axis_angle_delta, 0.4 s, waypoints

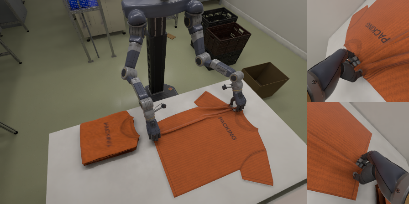R 678 -297 815, 1 0 -100, 100 1 1, 22, tips 16 32 122, 21 67 124, 4 70 124, -13 67 122, -28 69 109. L 675 310 815, 1 1 -100, -100 -1 -1, 18, tips 16 -34 122, 21 -67 124, 4 -69 124, -13 -66 122, -28 -68 109. Base. Camera 1056 -438 1748, -55 19 -81, 34 94 -1

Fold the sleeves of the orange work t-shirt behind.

right position: -0.1 0.0 -0.4; rotation: -0.05 1.00 -0.08 0.3; gripper: 0.0; thumb: 0.3 2.4 -0.9; index: 0.0 -1.5 -0.4; middle: 0.0 -0.9 -0.2; ring: 0.0 -0.4 0.0; little: 0.0 -0.5 0.0
left position: -0.2 -0.1 -0.4; rotation: -0.04 1.00 0.01 0.5; gripper: 0.0; thumb: 0.2 -2.0 -0.6; index: -0.1 1.4 -0.3; middle: 0.0 0.8 -0.2; ring: 0.0 0.3 0.0; little: 0.0 0.4 0.0
base: 0.0 0.0 0.0
